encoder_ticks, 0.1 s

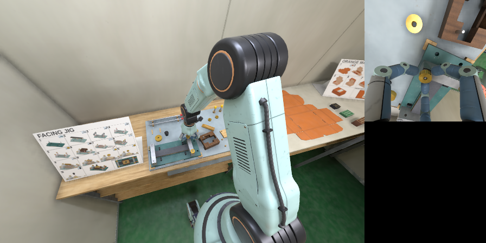R joints -8 29 118 -2 26 -164, 413 62 71, 1 0 -100, -99 10 -1, 29, tips 0 -22 133, 19 11 133, -20 11 133. Torso joints 290. Base. Camera 44 192 734, 59 -15 -79, -24 -97 0
1954,2382,3388,2021,2340,183,29,0,-22,133,19,11,133,-20,11,133,290,0,0,2048

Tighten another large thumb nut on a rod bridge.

1954,2382,3389,2021,2339,187,27,0,-20,133,17,10,133,-17,10,133,290,0,0,2048
